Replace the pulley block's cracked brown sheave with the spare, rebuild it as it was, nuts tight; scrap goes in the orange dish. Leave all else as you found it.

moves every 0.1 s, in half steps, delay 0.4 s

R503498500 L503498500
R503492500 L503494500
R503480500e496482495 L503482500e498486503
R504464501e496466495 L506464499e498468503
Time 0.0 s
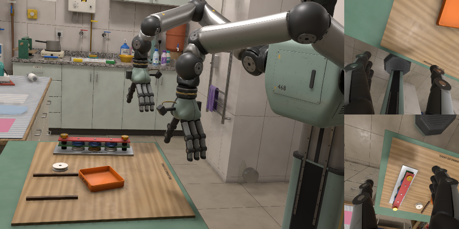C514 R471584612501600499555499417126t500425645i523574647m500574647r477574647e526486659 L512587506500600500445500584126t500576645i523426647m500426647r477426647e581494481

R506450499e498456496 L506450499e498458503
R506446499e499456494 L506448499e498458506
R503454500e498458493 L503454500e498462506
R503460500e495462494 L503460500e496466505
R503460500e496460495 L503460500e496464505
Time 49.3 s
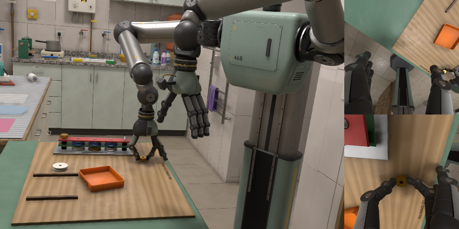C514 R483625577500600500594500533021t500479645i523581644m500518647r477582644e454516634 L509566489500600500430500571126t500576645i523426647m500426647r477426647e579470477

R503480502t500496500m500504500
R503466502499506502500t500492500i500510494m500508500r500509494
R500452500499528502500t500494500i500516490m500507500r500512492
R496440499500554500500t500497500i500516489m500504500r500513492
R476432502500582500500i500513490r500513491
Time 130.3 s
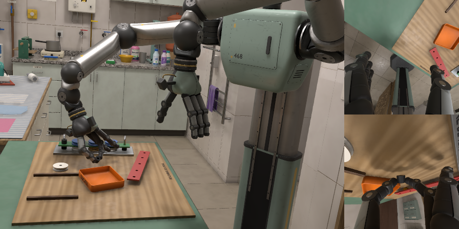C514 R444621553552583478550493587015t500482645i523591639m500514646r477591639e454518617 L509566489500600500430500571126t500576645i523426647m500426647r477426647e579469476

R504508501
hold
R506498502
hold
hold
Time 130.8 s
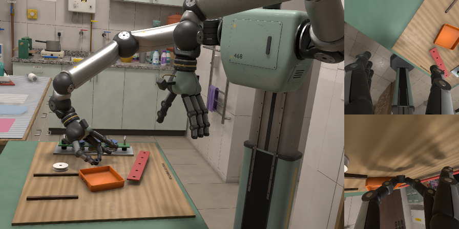C514 R444623552563571469554489583015t500482645i523591639m500514646r477591639e457525608 L509567489500600500430500571126t500576645i523426647m500426647r477426647e579469476

R504500501
R504504501
R504504501
R504504501
R504502501
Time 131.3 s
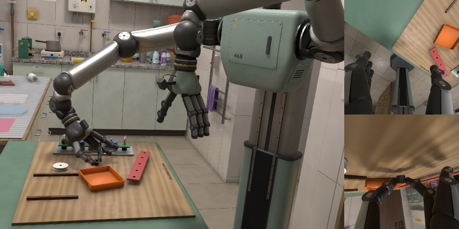C514 R444623552563571469554489583015t500482645i523591639m500514646r477591639e457526608 L509566489500600500430500571126t500576645i523426647m500426647r477426647e579469476

R506502499
hold
R504502501
R503502502
R506502502
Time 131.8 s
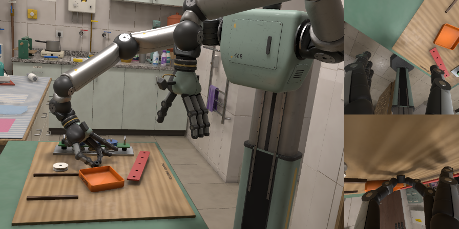C514 R444625552563571469554489583015t500482645i523591639m500514646r477591639e458527607 L509567489500600500430500571126t500576645i523426647m500426647r477426647e579469476

R504502501
R504502501
hold
hold
hold
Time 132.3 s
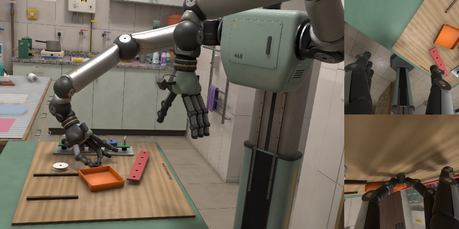C514 R444626552563571469554489583015t500482645i523591639m500514646r477591639e458528606 L509566489500600500430500571126t500576645i523426647m500426647r477426647e579469476

hold
Rt500503499i500503498m500495498r500503498
R504496501t500501500i500501499m500498500r500501499
Rt500499500i500499500m500501500r500499500
Ri500499501r500499501
Rt500499500m500501500
R506496502t500498500m500501500
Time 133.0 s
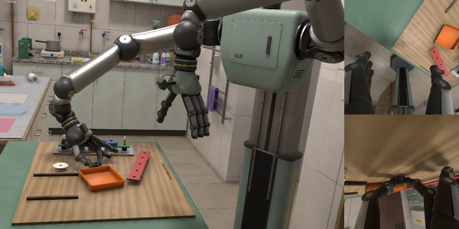C514 R444626552563571469554489583015t500482645i523591639m500514646r477591639e458528606 L509567489500600500430500571126t500576645i523426647m500426647r477426647e579469476

Rt500497500m500503500
R504494501t500493500i500504497m500508500r500504497
R504482501t500492500i500507494m500509500r500507494
R507472500502500501500t500494500i500507494r500507494
R509478502507500513500i500508494r500508494
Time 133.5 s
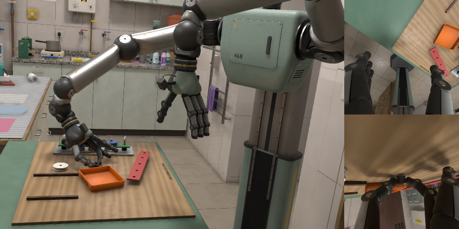C514 R444626552563571469554489583018t500480645i523591638m500516647r477591638e458528606 L509567489500600500430500571126t500576645i523426647m500426647r477426647e579469476

R508486499513500525500i500506495m500502500r500506495
R507488500515500529500
R507486500514500531500i500502498r500502498
R508488499514500531500
R507488498516500532500i500501499r500501499
